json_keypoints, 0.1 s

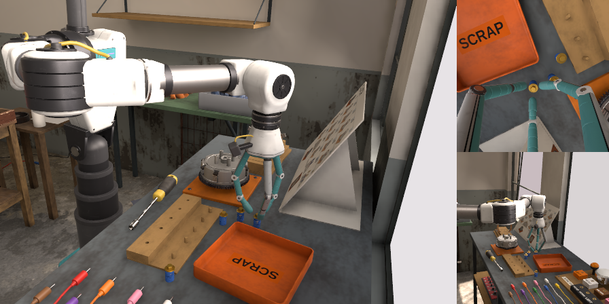R 638 -144 44, 1 0 -100, -56 83 0, 26, tips 0 -19 199, 17 10 199, -17 10 199. Base. Camera 848 -803 482, -37 84 -40, 91 42 4
{"arm": {"points": [637.6, -143.4, 163.6, 651.2, -162.8, 43.7, 625.5, -124.4, 43.5], "thumb": [0.0, -19.3, 198.9], "index": [16.8, 10.0, 199.3], "middle": [-17.3, 9.6, 199.3]}, "base": [0.0, 0.0, 0.000]}

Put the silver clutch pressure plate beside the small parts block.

{"arm": {"points": [630.0, -136.9, 199.4, 643.5, -156.4, 79.5, 617.6, -117.8, 79.3], "thumb": [0.0, -18.7, 198.8], "index": [16.6, 9.4, 199.2], "middle": [-16.7, 9.6, 199.2]}, "base": [0.0, -0.1, 0.000]}
